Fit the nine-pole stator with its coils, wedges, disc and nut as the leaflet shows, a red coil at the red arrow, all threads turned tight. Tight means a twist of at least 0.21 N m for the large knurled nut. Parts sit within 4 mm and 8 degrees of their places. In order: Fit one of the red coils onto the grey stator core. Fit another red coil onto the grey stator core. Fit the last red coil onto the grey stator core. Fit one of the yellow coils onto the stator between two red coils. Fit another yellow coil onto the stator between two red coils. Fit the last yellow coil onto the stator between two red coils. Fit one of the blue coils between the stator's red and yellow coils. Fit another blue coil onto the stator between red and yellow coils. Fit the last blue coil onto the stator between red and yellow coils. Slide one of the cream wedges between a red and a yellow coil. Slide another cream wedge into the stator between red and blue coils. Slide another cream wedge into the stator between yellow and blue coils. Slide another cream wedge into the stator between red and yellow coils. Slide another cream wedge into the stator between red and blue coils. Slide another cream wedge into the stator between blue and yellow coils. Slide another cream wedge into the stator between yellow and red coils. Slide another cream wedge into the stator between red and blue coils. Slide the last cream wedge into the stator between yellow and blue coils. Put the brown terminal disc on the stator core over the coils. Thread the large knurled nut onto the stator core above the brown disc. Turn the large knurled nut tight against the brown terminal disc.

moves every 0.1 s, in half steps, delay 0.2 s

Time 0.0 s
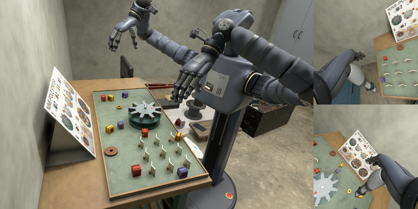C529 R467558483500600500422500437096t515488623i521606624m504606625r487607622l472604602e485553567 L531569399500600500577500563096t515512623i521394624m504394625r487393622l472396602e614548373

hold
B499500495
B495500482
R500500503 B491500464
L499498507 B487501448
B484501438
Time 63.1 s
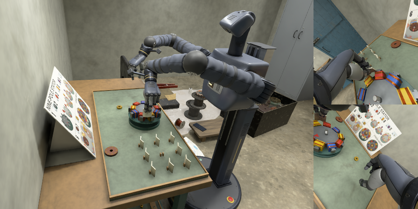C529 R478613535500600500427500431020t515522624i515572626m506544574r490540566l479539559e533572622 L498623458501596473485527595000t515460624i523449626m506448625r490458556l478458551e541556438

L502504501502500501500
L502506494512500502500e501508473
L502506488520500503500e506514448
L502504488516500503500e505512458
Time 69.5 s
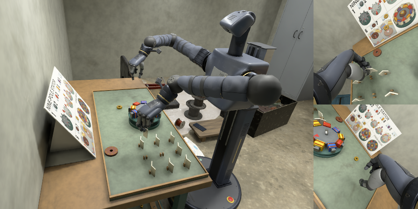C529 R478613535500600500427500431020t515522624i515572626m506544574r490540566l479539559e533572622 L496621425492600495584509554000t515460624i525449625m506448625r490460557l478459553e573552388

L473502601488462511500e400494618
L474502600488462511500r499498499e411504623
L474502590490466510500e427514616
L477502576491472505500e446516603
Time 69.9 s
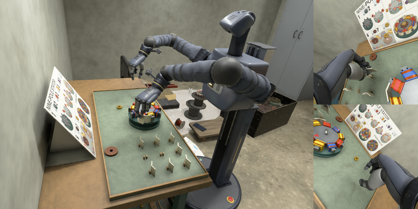C529 R478613534500600500427500431020t515522624i515572626m506544574r490540566l479539559e533572622 L490620446487598484565521574000t514460624i524449625m506448625r490459556l478459551e552550412

L487506551493482502500e467512573
L494506526496492502500
L499504507
L500502500
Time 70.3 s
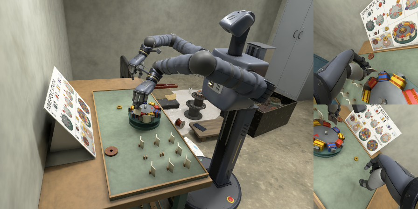C529 R478613535500600500427500431020t515522624i515572626m506544574r490540566l479539559e533572622 L486621460486596476550528582000t514460624i524449625m506448624r490457556l478458551e544553429

L501502498502500501500
L500500500
L500500500500500500500
L500500500500498500500
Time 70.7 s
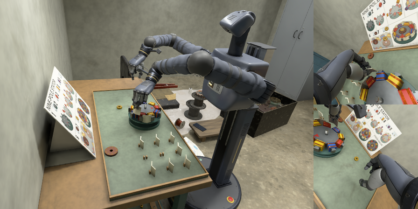C529 R478613535500600500427500431020t515522624i515572626m506544574r490540566l479539559e533572622 L486621460486596476549528583000t514460624i524449625m506448624r490457556l478458551e544553429

L501504498506492499500
L500506500510488500500
L498506499507490501500
L498506499503496500500
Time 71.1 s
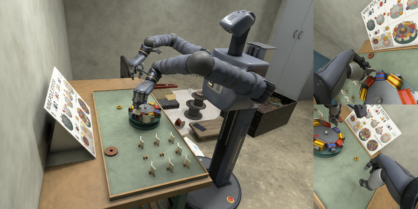C529 R478613535500600500427500431020t515522624i515572626m506544574r490540566l479539559e533572622 L486622460487597478546526585000t514460624i524449625m506448624r490457556l478458551e544554429

L502504501
L502502501
L502502501
L500504500503500500500
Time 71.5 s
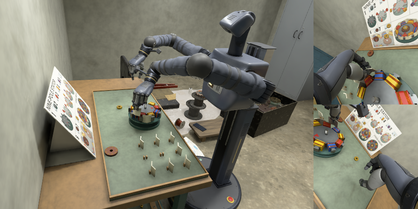C529 R478613535500600500427500431020t515522624i515572626m506544574r490540566l479539559e533572622 L486623460488597480543524587000t514460624i524449625m506448624r490457556l478458551e543555429

L498506496509500495500
L495506491518500491500t502487495m500505498
L495504491515500491500
L498500496
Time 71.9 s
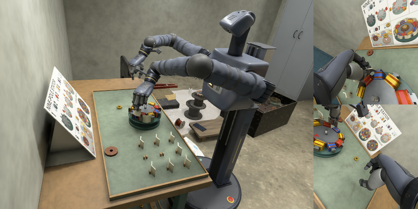C529 R478613535500600500427500431020t515522624i515572626m506544574r490540566l479539559e533572622 L485624460490598484544518588000t514460624i524449625m506448624r490457556l478458551e544556426

hold
hold
L500506497507500498500
L498512493512498494500
